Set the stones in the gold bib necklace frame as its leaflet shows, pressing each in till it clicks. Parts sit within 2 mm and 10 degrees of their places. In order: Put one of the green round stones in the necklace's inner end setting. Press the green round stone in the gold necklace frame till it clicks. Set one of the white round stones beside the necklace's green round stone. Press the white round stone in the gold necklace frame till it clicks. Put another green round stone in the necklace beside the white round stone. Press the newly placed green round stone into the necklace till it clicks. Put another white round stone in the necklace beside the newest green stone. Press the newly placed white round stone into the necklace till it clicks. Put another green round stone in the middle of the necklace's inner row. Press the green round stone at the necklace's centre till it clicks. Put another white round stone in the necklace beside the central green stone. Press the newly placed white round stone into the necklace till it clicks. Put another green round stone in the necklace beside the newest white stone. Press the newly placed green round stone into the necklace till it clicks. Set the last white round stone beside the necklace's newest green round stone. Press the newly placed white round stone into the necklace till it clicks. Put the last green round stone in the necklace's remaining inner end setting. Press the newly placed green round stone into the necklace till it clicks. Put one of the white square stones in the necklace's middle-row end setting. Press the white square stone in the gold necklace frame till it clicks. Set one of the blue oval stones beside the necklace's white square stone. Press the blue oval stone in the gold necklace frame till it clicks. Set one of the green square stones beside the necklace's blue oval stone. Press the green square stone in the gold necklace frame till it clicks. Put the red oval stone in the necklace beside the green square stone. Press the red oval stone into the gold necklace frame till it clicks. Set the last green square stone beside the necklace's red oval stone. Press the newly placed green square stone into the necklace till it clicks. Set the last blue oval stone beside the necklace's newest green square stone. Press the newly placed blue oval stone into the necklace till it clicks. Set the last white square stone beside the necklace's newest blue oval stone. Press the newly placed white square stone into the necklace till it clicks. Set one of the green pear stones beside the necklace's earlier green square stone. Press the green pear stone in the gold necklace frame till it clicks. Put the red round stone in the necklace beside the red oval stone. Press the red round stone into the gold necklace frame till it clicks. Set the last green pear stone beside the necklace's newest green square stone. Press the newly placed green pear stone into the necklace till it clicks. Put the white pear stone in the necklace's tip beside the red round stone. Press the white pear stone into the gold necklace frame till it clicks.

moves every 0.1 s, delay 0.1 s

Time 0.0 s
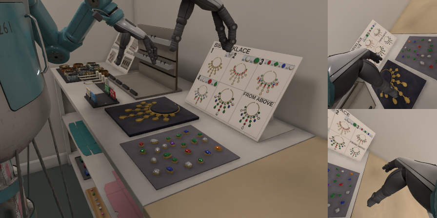C523 R519523388500600500599500514096t515488623i521606624m504606625e489488312 L477547459500600500401500486096t515512623i521394624m504394625e402541486

hold
Rm500498500
Ri498500500m500481499
Ri496500500m500456485
Ri495500500m501444462
Rm502457456
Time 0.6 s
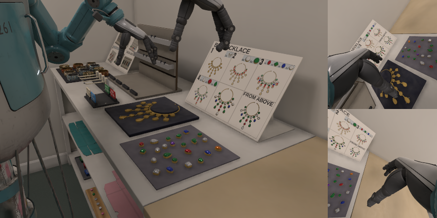C523 R519523388500600500599500514087t515488623i519605624m504574618e489488312 L477547459500600500401500486096t515512623i521394624m504394625e402541486

Ri498500500m502481467
Rm501495486
Rm501499493
Rm500500495
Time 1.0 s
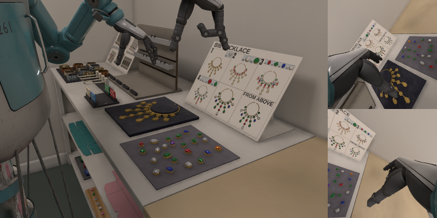C523 R519523388500600500599500514071t515488623i516605624m506544579e489488312 L477547459500600500401500486096t515512623i521394624m504394625e402541486

R499501500
R497503501501500502500
R494507503502499505500
R489511504504498509500
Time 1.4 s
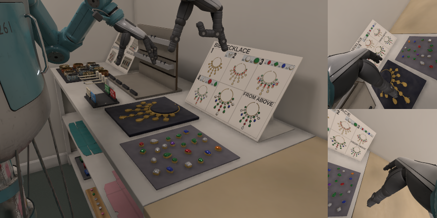C523 R518524389498600501599502514072t515488623i516605624m506544574e489488312 L477547459500600500401500486096t515512623i521394624m504394625e402541486

R484515506506497512500
R479517508508497515500
R473519509510497519500
R468519511513497523500
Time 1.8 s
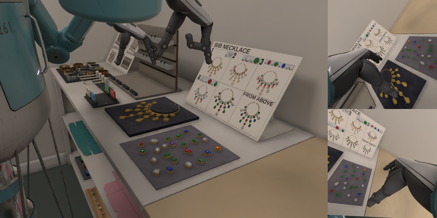C523 R510531392479597510596519519072t515488623i516605624m506544574e488493311 L477547459500600500401500486096t515512623i521394624m504394625e402541486

R464516512515497525500
R461512512517497528500
R459506512519499531500
R459499512521500533500
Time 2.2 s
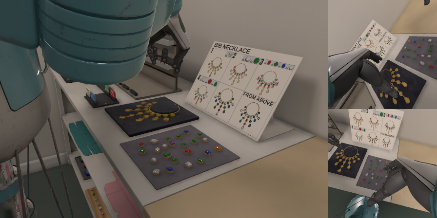C523 R493536398444578529582548531072t515488623i516605624m506544574e485505307 L477547459500600500401500486096t515512623i521394624m504394625e402541486

R461492510522502535500e483533485
R467484507524505537500e480533483
R475476503525507540500e475535482
R486470498526510541500e471536482
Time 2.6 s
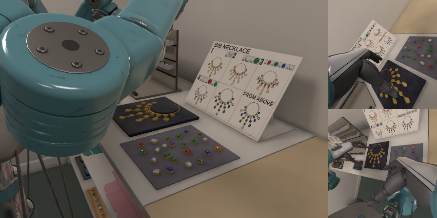C523 R476529403418527551553570548072t515488623i516605624m506544574e478519301 L477547459500600500401500486096t515512623i521394624m504394625e402541486

R499468492526513542500e467534481
R512469484526516544500e464532479
R526472475525519545500e460530478
R539479466524521546500e457527479
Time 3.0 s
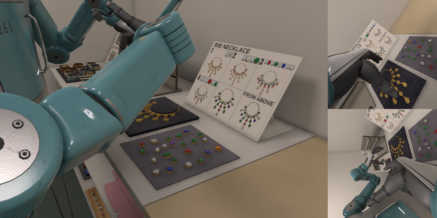C523 R478513399436456563521570569072t515488623i516605624m506544574e465533293 L477547459500600500401500486096t515512623i521394624m504394625e402541486

R551487458523524548500e456522479
R562496449521526550500e457517480
R571504440521528552500e460513483
R576512432522528555500e465510487
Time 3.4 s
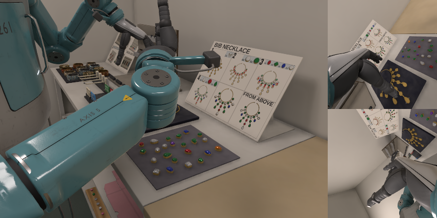C523 R504507379507415552505552585072t515488623i516605624m506544574e447542284 L477547459500600500401500486096t515512623i521394624m504394625e402541486

R574520428523527556500e471507491
R565526430524524554500
R551532435524520552500
R537537441526517550500
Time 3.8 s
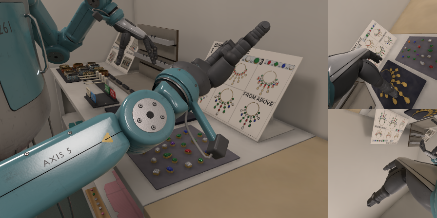C523 R535517347580441509508525597072t515488623i516605624m506544574e435545280 L477547459500600500401500486096t515512623i521394624m504394625e402541486

R523540447526516548500e489504500
R510542454527514546500e489504501
R498543460527512544500e489503500
R488542462526512542500e488501497
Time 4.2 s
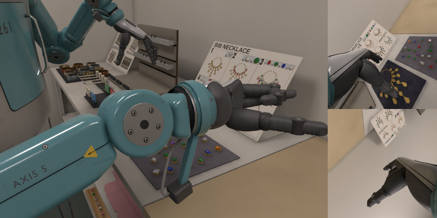C523 R544537324597508479521496598072t515488623i516605624m506544574e430545278 L477547459500600500401500486096t515512623i521394624m504394625e402541486

R478540463525512541500e487499494
R470536461524513540500e485496490
R463530458523514538500e483493486
R460523455521516535500
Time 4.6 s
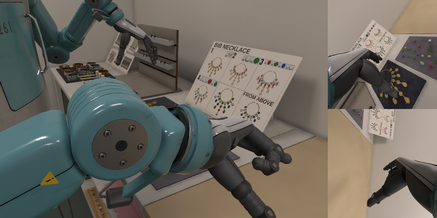C523 R532555308570568478546480587072t515488623i516605624m506544574e424545275 L477547459500600500401500486096t515512623i521394624m504394625e402541486

R460514456518517531500
R463506460515516526500
R466500464512515522500e486484482
R470497469509514519500e488484482
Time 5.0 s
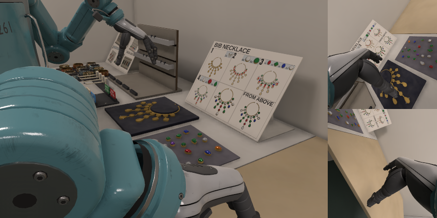C523 R513562291532594489572484568072t515488623i516605624m506544574e416540268 L477547459500600500401500486096t515512623i521394624m504394625e402541486

R475494474507512516500e491485485
R479493479506510513500e493487488
R482493484505509511500e494488490
R486494488504507509500e496490491
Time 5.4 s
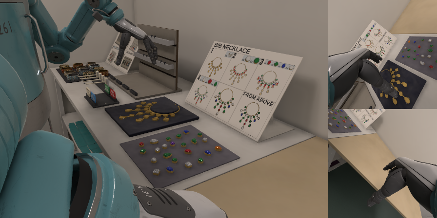C523 R502559281509600496584494553072t515488623i516605624m506544574e411534262 L477547459500600500401500486096t515512623i521394624m504394625e402541486

R490494491503505507500e497492494
R493496494502503505500e498495496
R496498497
hold
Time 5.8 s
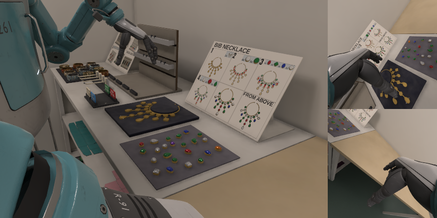C523 R497557278500600500588500547072t515488623i516605624m506544574e410531259 L477547459500600500401500486096t515512623i521394624m504394625e402541486

hold
hold
B499502506
B498507519
B496513534
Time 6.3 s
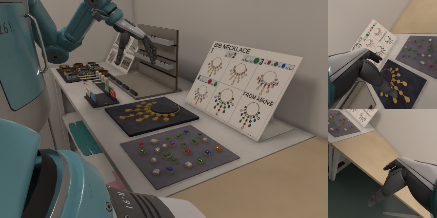C523 R498557280500600500587500549072t515488623i516605624m506544574e410531260 L476547461500600500401500485096t515512623i521394624m504394625e401541487

B494518548
B492522559
B491525566
B490526568
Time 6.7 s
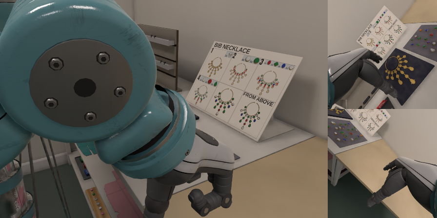C523 R508557305500600500579500562072t515488623i516605624m506544574e423530270 L457547480500600500405500470096t515512623i521394624m504394625e382541493

B490525568
B491523564
B493520556
B494516544
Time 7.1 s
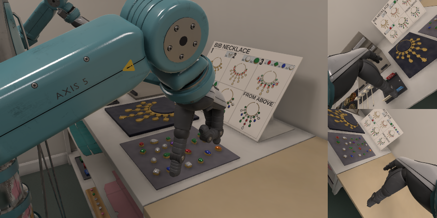C523 R514557340500600500564500577072t515488623i516605624m506544574e438530288 L428547501500600500413500451096t515512623i521394624m504394625e352541498

B496512531
B498506516
B500503508
B501506515
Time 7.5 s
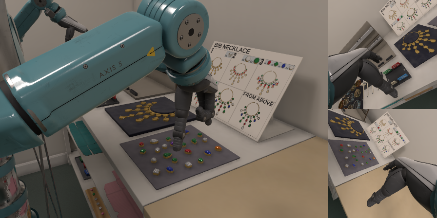C523 R514557354500600500558500582072t515488623i516605624m506544574e444530298 L416547508500600500417500444096t515512623i521394624m504394625e337541498

B502512531
B502518546
B502524557
B502527565
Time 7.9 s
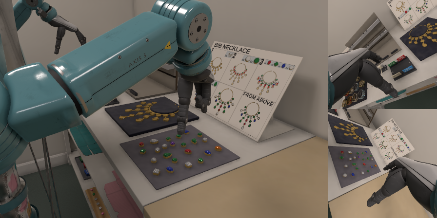C523 R515557374500600500549500587072t515488623i516605624m506544574e450531308 L401547516500600500424500435096t515512623i521394624m504394625e326541499

B502528568
B502527568
B503526564
B502523556
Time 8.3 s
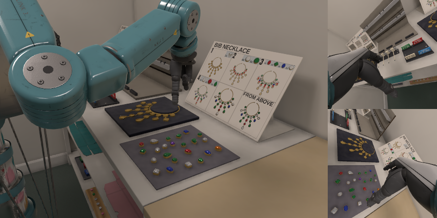C523 R510557413500600500530500595072t515488623i516605624m506544574e460530335 L369547529500600500439500421096t515512623i521394624m504394625e300541496

B502518545
B501512532
B501506516
hold
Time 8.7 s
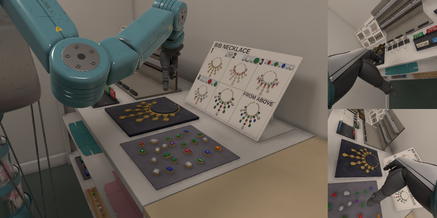C523 R503557436500600500518500598072t515488623i516605624m506544574e464530354 L349547533500600500449500414096t515512623i521394624m504394625e282541491

hold
hold
hold
hold
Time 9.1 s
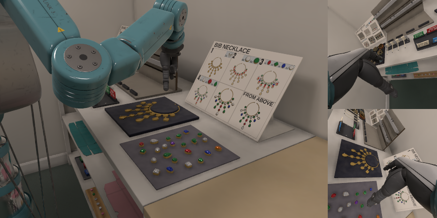C523 R504557435500600500518500598072t515488623i516605624m506544574e464530355 L350547533500600500449500414096t515512623i521394624m504394625e282541491

hold
R501501498
R508503491t500506501i499494501
R514508484t500511501i499489501
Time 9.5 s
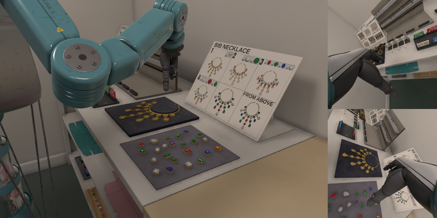C523 R504558435500600500517500598072t515488623i516605624m506544574e464531355 L350547533500600500449500414096t515512623i521394624m504394625e282541491

R517518481t500511501i500489501
R517528482t500513500i500488500
R514534485t500512500i500487500
R511537488t500513500i500487500
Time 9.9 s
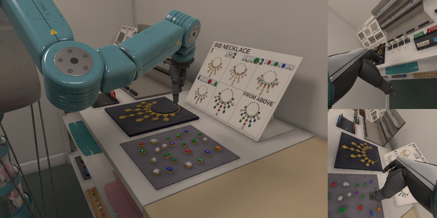C523 R511566427499600500517500598049t515502624i515590625m506544574e461531354 L350547533500600500449500414096t515512623i521394624m504394625e282541491

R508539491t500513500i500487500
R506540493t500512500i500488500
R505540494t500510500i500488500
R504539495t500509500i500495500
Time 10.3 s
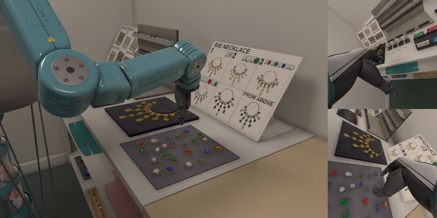C523 R514583424499600500517500598027t515517624i515574625m506544574e458535355 L350547533500600500449500414096t515512623i521394624m504394625e282541491

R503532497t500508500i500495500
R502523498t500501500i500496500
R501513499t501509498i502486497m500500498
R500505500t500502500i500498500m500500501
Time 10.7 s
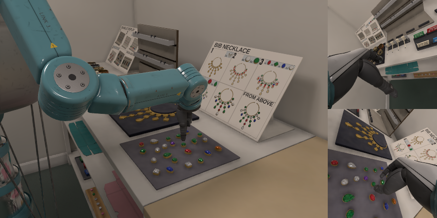C523 R515596422500600500518500598016t515524624i515568625m506544574e456538358 L350547533500600500449500414096t515512623i521394624m504394625e282541491

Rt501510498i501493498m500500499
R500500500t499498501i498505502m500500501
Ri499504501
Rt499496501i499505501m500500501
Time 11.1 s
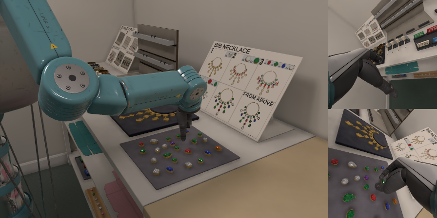C523 R515596422500600500518500598009t516530624i516563625m506544573e456539358 L350547533500600500449500414096t515512623i521394624m504394625e282541491

hold
hold
R495498495500506500500
R490496490500511500500
R488498488500512500500
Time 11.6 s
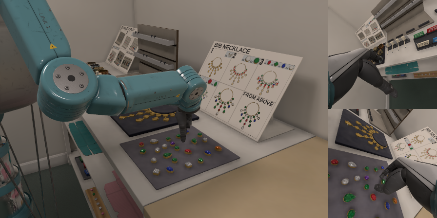C523 R515596422500600500521500598013t515527624i515567625m506544574e455539357 L350547533500600500449500414096t515512623i521394624m504394625e282541491

R489502488500511500500
R493503492500507500500
R497502497
R500501500
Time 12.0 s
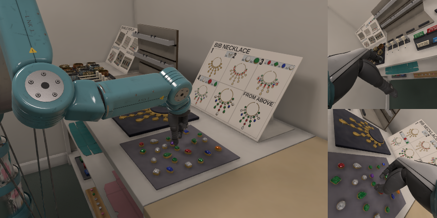C523 R510596417500600500535500594013t515527624i515567625m506544574e447540353 L350547533500600500449500414096t515512623i521394624m504394625e282541491

hold
hold
hold
R500510501
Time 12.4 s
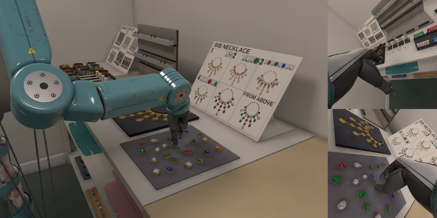C523 R510596417500600500535500594013t515527624i515567625m506544574e447540353 L350547533500600500449500414096t515512623i521394624m504394625e282541491

R500519501
R500519501
R500513500
hold
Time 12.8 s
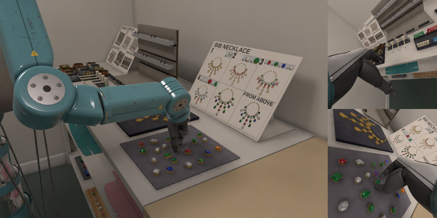C523 R510603417500600500535500594013t515527624i515567625m506544574e446542355 L350547533500600500449500414096t515512623i521394624m504394625e282541491

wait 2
Rt500503500i500498500
Rt500505500i500496500
hold
Rt500505500i500495500
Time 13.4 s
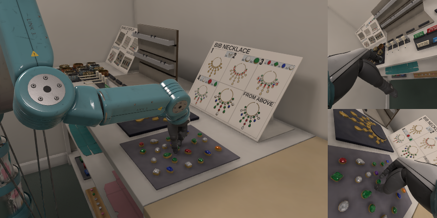C523 R510603417500600500535500594011t515528624i515565625m506544574e446542355 L350547533500600500449500414096t515512623i521394624m504394625e282541491

Rt500505500i500495500
Rt500505500i500495500
R500502500t500506500i501495500
Rt500503499i500498499
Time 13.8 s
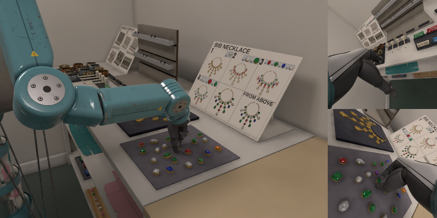C523 R510603417500600500535500594005t515532625i515561626m506544574e446542355 L350547533500600500449500414096t515512623i521394624m504394625e282541491

Rt501506498i501495498m500500498
R500501500m500500497
R500495500t501508498i501494499
R499488504m500500497
